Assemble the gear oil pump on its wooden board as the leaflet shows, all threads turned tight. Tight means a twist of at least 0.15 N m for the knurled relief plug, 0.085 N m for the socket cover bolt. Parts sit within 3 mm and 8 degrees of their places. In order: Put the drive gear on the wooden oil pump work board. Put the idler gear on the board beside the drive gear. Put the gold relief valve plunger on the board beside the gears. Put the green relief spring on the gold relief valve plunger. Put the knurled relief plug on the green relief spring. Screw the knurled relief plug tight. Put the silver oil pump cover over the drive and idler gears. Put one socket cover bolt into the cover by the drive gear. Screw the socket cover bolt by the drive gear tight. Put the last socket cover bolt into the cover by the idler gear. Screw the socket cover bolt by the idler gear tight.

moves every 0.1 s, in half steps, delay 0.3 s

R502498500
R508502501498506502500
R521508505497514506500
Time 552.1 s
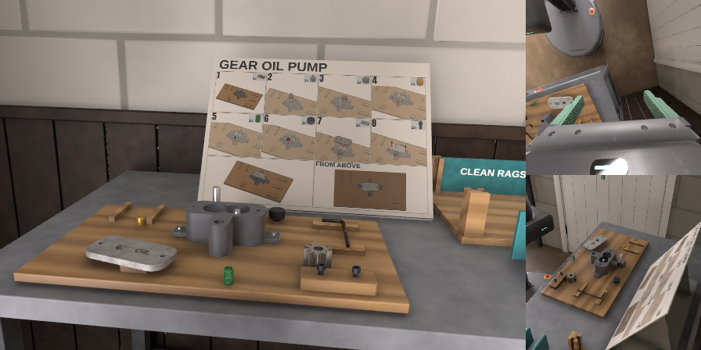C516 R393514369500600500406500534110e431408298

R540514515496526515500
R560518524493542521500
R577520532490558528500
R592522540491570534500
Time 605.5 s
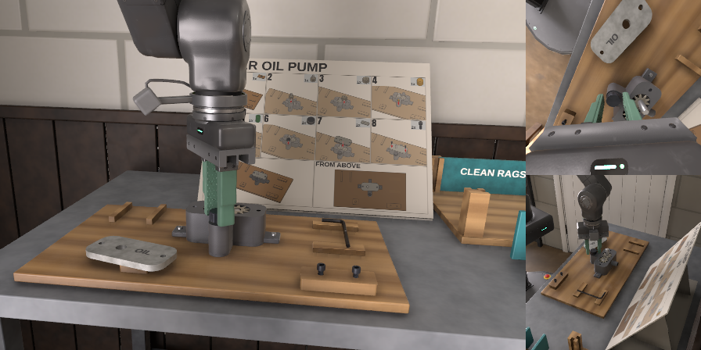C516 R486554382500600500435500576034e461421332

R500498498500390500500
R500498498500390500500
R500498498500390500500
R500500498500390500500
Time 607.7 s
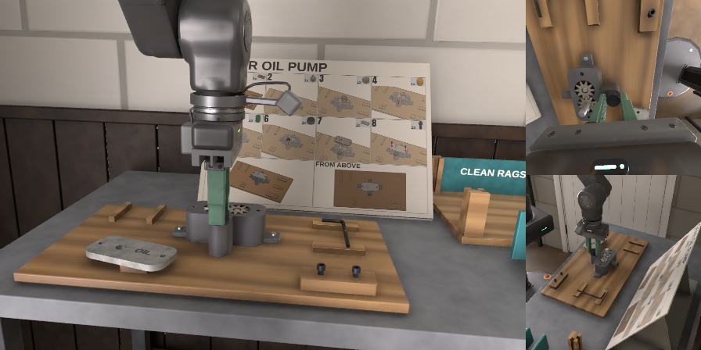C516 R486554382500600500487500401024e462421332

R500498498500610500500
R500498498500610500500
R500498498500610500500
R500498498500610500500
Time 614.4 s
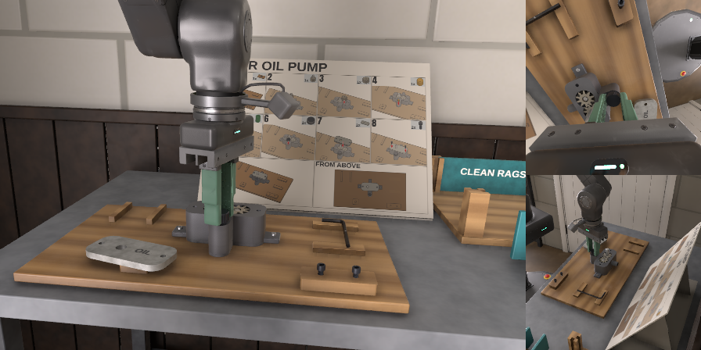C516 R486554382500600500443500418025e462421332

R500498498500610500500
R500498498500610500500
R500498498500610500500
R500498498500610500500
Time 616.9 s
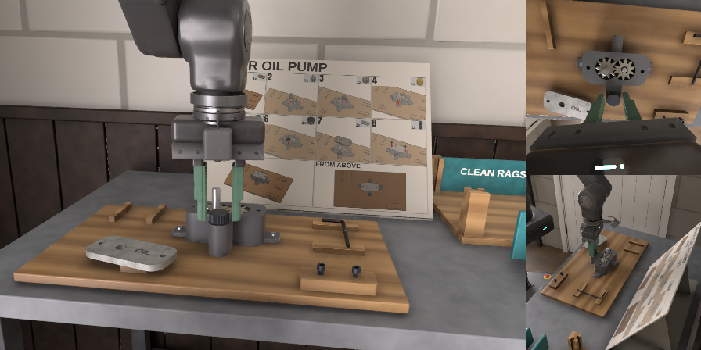C516 R486554383500600500600500505033e462421332

R500500498500392500500
R500500500500390500500
R500498498502390500500
R500498498502390500500
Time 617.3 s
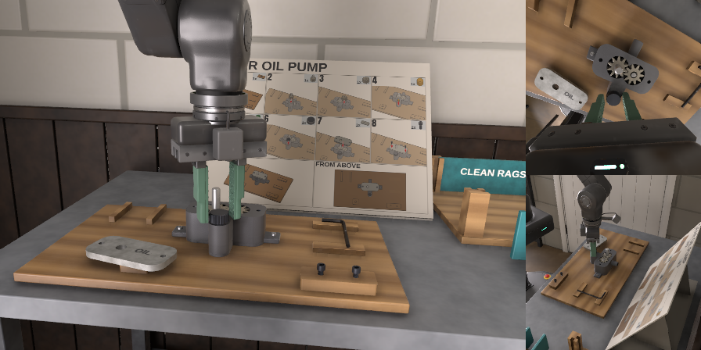C516 R486554382500600500583500556033e461421332

R500498498500390500500
R500498498500390500500
R500498498500390500500
R500498498500390500500
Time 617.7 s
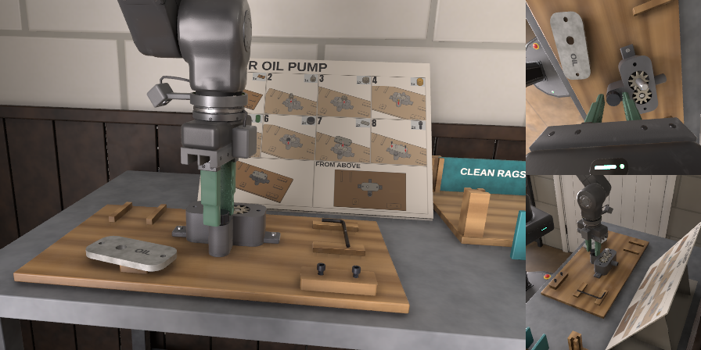C516 R486554382500600500513500599033e462421332

R500500498500390500500
R500500498500390500500
R500498498500390500500
R500498498500390498500
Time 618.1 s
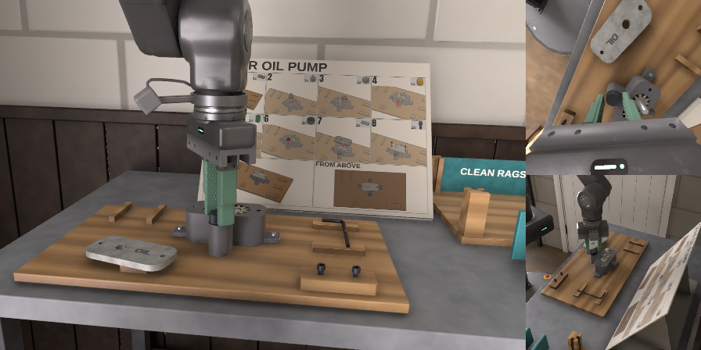C516 R486554382500600500435500576033e462421332

R500498498502390498500
R500498498500390500500
R500498498500390500500
R500500498500390500500
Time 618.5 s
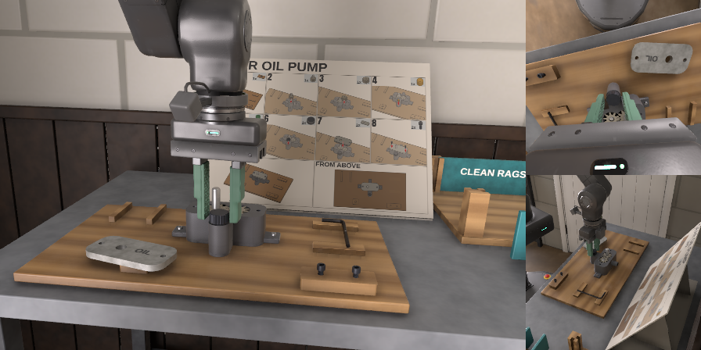C516 R486554382500600500400500503033e461421332

R499498496500390500500
R500498498500390500500
R500498498500390500500
R500500498502390500500
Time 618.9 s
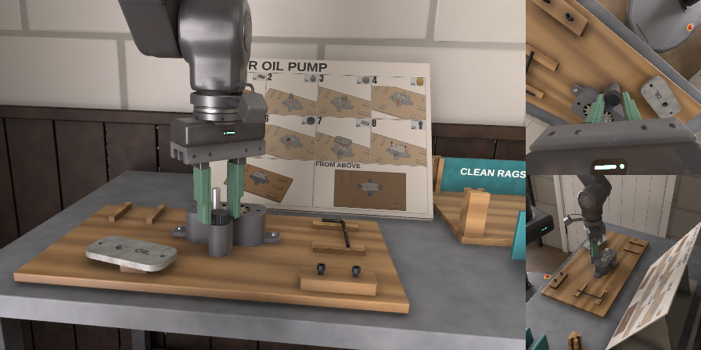C516 R486554382500600500431500428033e462421332

R500500498502390500500
R500498498500398500500
R500498498500436500500
hold
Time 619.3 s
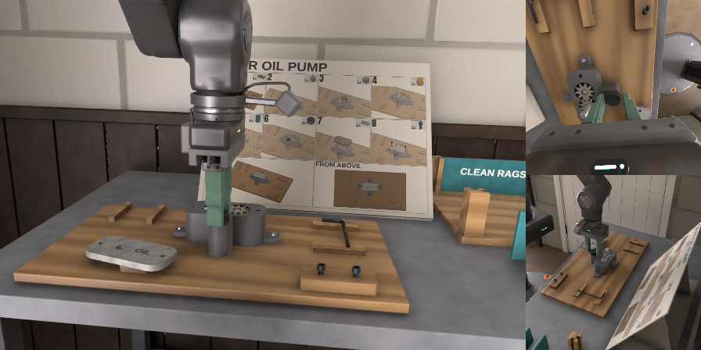C516 R486554382500600500508500400033e462421332

hold
R500498498500500500467
hold
hold
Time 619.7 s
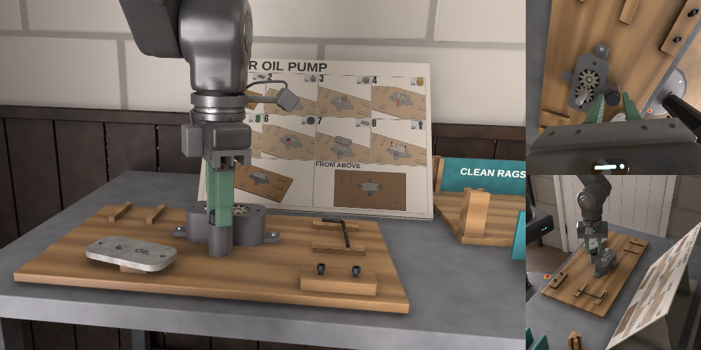C516 R486554382500600500535500406033e462421332

hold
R500498498500508500500
R500498498500546500500
R500498498500588500500
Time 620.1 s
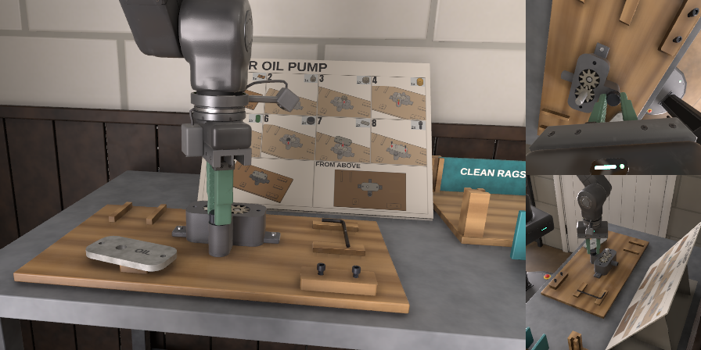C516 R486554382500600500535500406024e462421332

R500498498500606500500
R500498498500610500500
R500498498500610500500
R500498498500610500500
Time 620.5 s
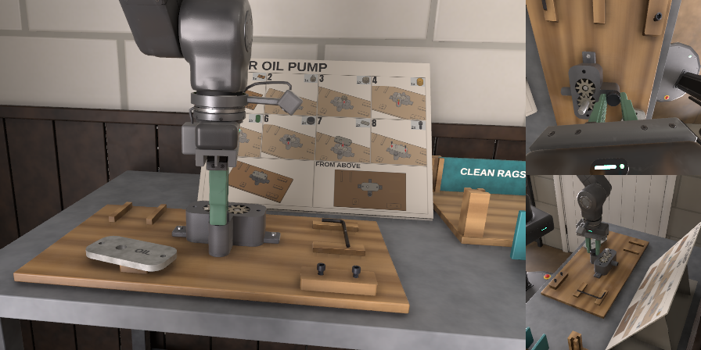C516 R486554382500600500481500402024e462421332

R500498498500610500500
R500498498500610500500
R500498498500610500500
R500498498500610500500
